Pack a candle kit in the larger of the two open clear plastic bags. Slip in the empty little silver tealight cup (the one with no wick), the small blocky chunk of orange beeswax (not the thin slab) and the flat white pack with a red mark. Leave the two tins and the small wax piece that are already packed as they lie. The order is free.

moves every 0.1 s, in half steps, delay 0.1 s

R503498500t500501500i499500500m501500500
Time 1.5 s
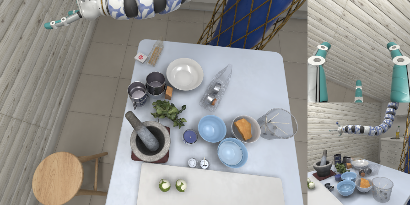C569 R419600371401507510510497600142t500418647i571541647m429541647e540601408

R508500496501498493500t500512500i490494500m510494500
R518502494501494483500
R530504491500488467500t500511499i491495499m509495499e542456482
R543506488500482454500t500507499i491495499m509495499e548440477
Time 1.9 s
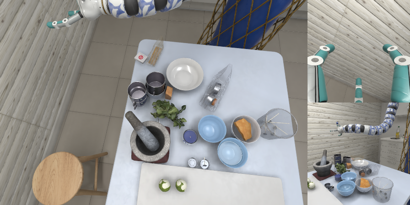C569 R421601370401513508507497600126t500429647i561535647m439535647e541600407

R552510485501478447500t500506500i490495500m510495500e544432479
R558512481500474444500t500505500i490494500m510494500e532434482
R561514474499470443500t500506500i489494500m511494500e521432483
R571520471498462440500t500507500i490494500m510494500e517426485
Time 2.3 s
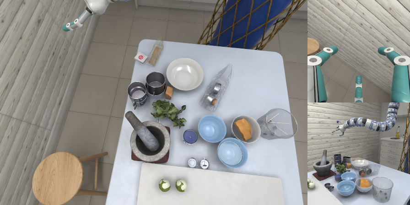C569 R429603368410543495493497600104t500437647i551529647m449529647e549589403

R581526464498454440500t500508500i490494500m510494500
R595534462497446445500t500508500i491494500m509494500
R604540457495442451500t500508500i496497500m504497500
R615548453497440462500t500509500i496498500m504498500
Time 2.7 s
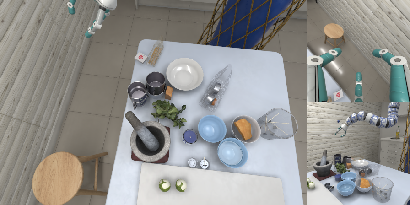C569 R443609362433569472467505594080t500446646i539523647m461523647e552577402

R622554451500438474500t500510500
R625558450506442489500t500502500i495497499m505497499
R629562448511444499500t500510498i484491496m516491496
R629566448519448508500t500502500i497498500m503498500
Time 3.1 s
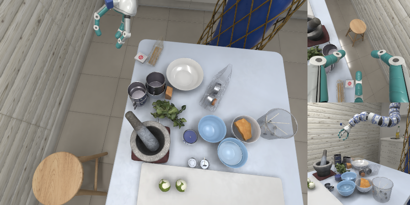C569 R464619353455576454438511578069t500454647i535520646m465520646e557575405

R628568450526452515500t500503500i504502501m496502501e568548523
R626570451535456520500
R625570450542458520500
R623570449549458515500
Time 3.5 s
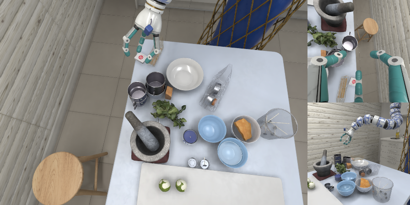C569 R485631344462581455418493558066t500458646i535520647m464520647e568582408

R621570449555458510500
R615572450559458503500
R607568454558460497500
R589558463549466492500
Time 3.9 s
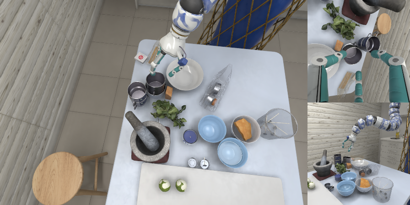C569 R505643336466590474408474530068t500458646i537521647m463521647e575586404

R568544474539474489500
R541524484523484490500
R522512494
hold
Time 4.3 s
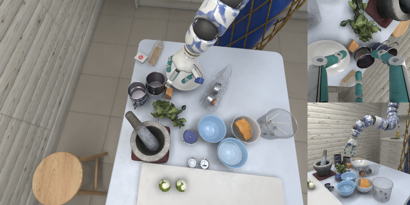C569 R516651332472595490404473511068t500458646i537521647m463521647e574585394

hold
hold
hold
hold
hold
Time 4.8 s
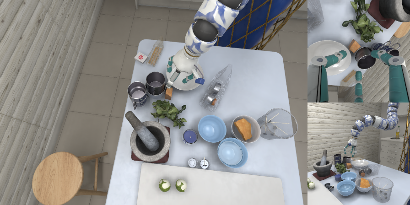C569 R517651332473596490404474510068t500458646i537521647m463521647e573584394

R503496500
hold
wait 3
R502508501e499514502
R502522501e499530502
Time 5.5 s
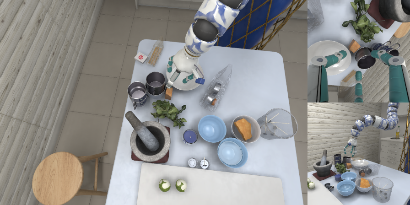C569 R517651332473596490404474510068t500458646i537521647m463521647e573584393

R502542501e499548502
R502556501e499556502
R500564500e499560502
R500566500e499560502
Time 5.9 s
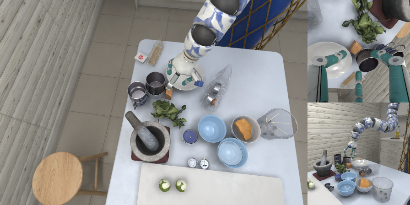C569 R517657332474596490404475510068t500458646i537521647m463521647e573591394

R502558501e500558500
R503544500e503552500
hold
hold
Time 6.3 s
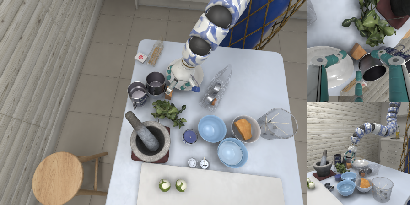C569 R517668332473596490404475510068t500458646i537521647m463521647e573601394

hold
hold
R501514493
R502528484502502501500
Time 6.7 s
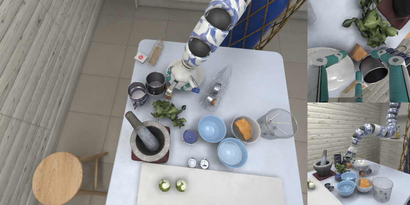C569 R517669332473596490404474510068t500458646i537521647m463521647e573603394

R503540480502504501500
R505542484
R506538495
R506530505
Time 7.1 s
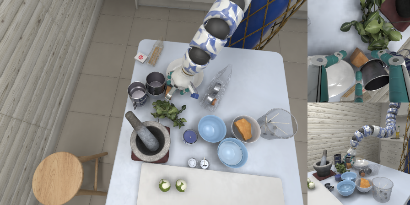C569 R517675328472596492404473512068t500458646i537521647m463521647e570604392

R507524511498500499500
R506518512
R504520511
R502522507
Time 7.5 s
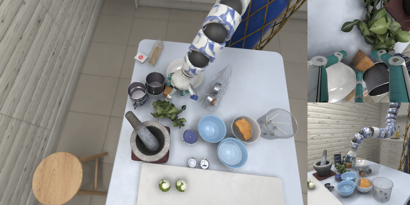C569 R518678330473596491404474512068t500458646i537521647m464522646e570606393

R502518504
R503514502
R503510502m499498500
hold
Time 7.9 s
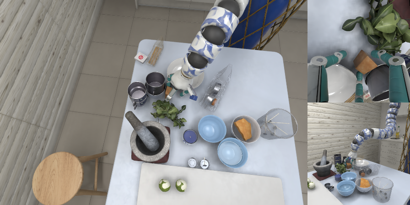C569 R518682330473596491404474512068t500458646i537521647m464523646e570607394

Rm499497500
Rt500504500i496498500m503496500
Rm504497500
Rt500504500i496498500
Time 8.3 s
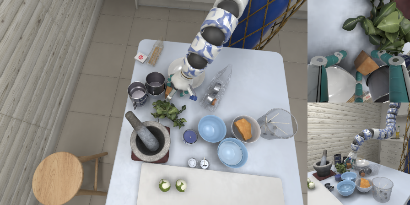C569 R518682330473596491404474512067t500459646i536521647m464521646e570608394

Rt500504500i496498500m504497500
Rt500504500i496498500m504497500
Rt500501500i497498499m503498499
Rt500503499i493496498m507496498
